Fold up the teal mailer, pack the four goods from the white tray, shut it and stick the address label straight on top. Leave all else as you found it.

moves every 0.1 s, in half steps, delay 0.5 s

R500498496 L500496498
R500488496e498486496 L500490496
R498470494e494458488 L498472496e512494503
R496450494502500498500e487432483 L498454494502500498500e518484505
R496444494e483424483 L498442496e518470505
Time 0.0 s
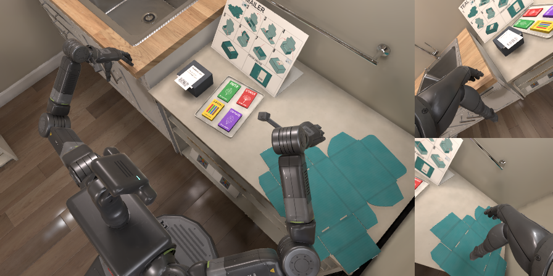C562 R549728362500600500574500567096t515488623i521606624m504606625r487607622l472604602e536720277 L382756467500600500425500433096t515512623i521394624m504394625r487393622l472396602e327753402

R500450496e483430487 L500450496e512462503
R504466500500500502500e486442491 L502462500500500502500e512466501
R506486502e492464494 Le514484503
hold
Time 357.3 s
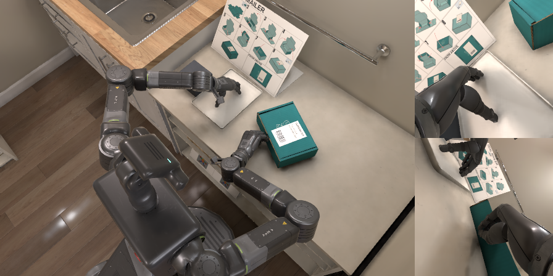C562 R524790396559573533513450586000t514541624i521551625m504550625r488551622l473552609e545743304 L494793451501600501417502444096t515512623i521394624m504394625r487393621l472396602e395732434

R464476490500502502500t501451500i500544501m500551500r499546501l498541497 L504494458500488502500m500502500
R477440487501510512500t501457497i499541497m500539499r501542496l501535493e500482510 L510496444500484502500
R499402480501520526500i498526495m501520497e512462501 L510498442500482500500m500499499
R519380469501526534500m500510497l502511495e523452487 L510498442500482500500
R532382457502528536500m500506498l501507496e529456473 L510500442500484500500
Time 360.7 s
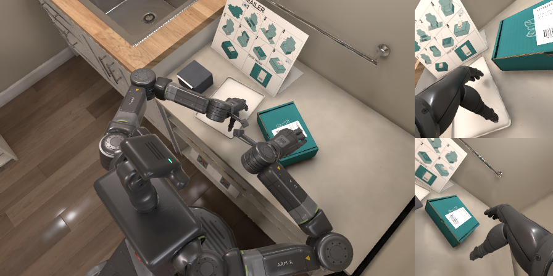C562 R539741366518597516572476565096t515488623i521605625m504606625r487607622l472601604e557725282 L503782422501600501441502419096t516513623i521394624m504394625r487393621l472396602e414734434

L438438557508514494500
L436442559508514496500
L448458546506512496500
L471476525
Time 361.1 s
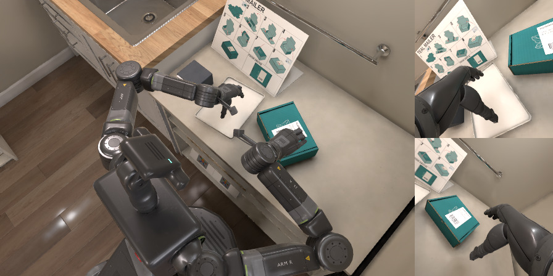C562 R539741366518597516572476565096t515488623i521605625m504606625r487607622l472601604e557726282 L497768428504600505435506425096t515513623i521394624m504393625r487393621l472396602e404728436

hold
hold
hold
R500498496
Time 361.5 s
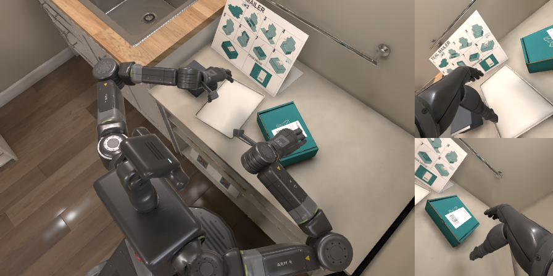C562 R539741366518597516572476565096t515488623i521605625m504606625r487607622l472601604e557726282 L484755440509599509427513432096t515513623i521394624m504393625r487393621l472396602e383721433

hold
hold
hold
hold
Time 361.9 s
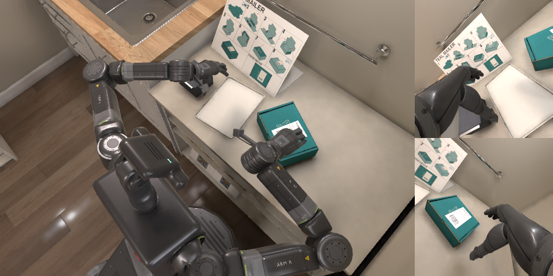C562 R539742366518597516572476565096t515488623i521605625m504606625r487607622l472601604e557726282 L482753443510599509426514434096t515513623i521394624m504393625r487393621l472396602e381721432

hold
hold
hold
hold
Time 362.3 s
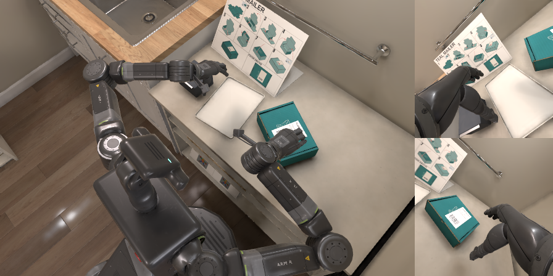C562 R539741366518597516572476565096t515488623i521605625m504606625r487607622l472601604e557726282 L482753443510599509426514434096t515513623i521394624m504393625r487393621l472396602e381721432

hold
hold
hold
hold
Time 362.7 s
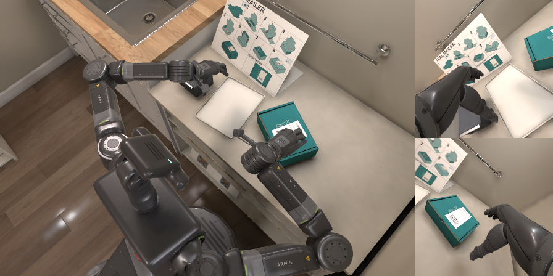C562 R539741366518597516572476565096t515488623i521605625m504606625r487607622l472601604e557726282 L482753443510599509426514434096t515513623i521394624m504393625r487393621l472396602e381721432

hold
hold
hold
hold
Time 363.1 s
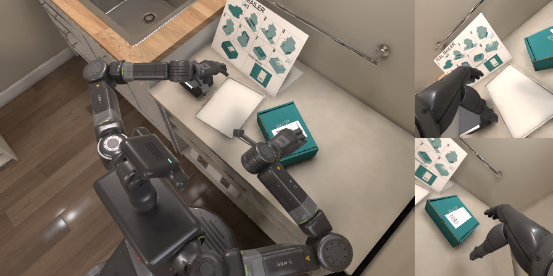C562 R539741366518597516572476565096t515488623i521605625m504606625r487607622l472601604e557726282 L482753443510599509426514434096t515513623i521394624m504393625r487393621l472396602e381721432

done
